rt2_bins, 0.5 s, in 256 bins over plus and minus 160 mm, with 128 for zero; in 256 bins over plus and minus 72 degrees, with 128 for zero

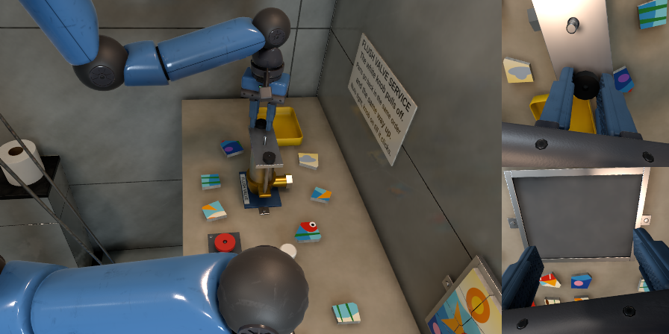R 328 -324 198, 0 0 -100, 0 100 0, 94. L 519 209 168, 0 0 -100, -86 51 0, 26. Base. Camera 253 -473 722, 25 68 -69, 96 -29 6

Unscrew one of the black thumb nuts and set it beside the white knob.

0 128 128 128 128 128 128 0 128 128 128 129 128 233 210 128 128 128
